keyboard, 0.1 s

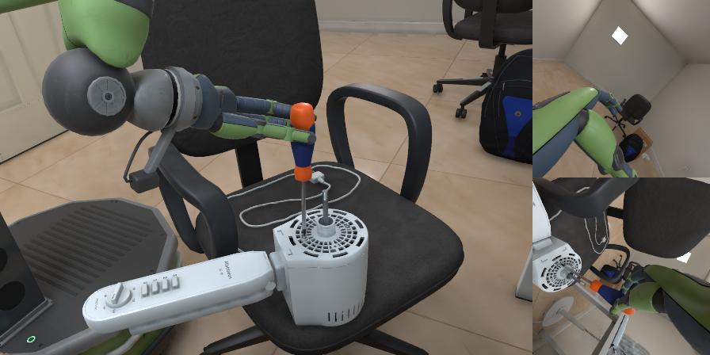R 27 225 478, 95 31 3, -10 21 97, 21, tips 25 47 145, 21 88 145, 5 80 147. L -295 -27 1282, 96 27 -11, -15 12 -98, 118, tips 15 27 141, 23 -110 144, 6 -110 144. Camera 987, -5 52 86, 100 10 0

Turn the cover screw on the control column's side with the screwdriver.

R> d1 w1 q3 x15
